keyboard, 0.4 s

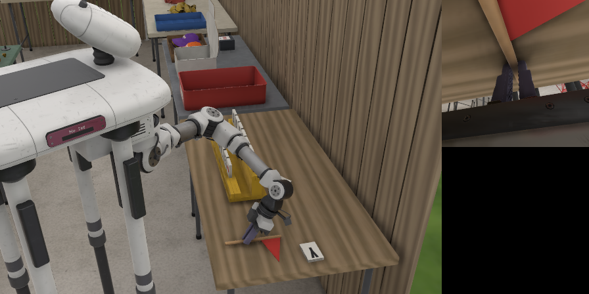R 70 1104 1249, -50 86 -8, 17 0 -99, 10. Base. Camera 1120, -1 51 86, 100 2 0

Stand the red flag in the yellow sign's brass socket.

> d6 r48 w29 i1 l10 x10
